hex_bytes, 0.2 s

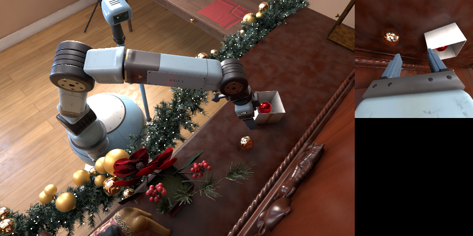R 267 691 422, 50 87 -7, 13 0 99, 67. Camera 808, 0 86 52, 100 0 0

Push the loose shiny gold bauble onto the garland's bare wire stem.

93265F7C88697F78BA483
